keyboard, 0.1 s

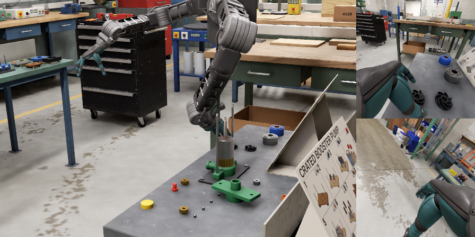R -413 455 2188, 0 100 0, -100 0 -4, 96, tips 15 -12 123, 21 106 124, 4 106 125, -13 107 122. L 188 632 1728, 60 80 -1, -1 0 -100, 45, tips 15 -5 125, 15 -87 125, 6 -43 74, -10 -40 66. Base. Camera 663, -1 30 95, 100 2 0

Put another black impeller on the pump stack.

L> f3 s1 x15 index 0 1 0
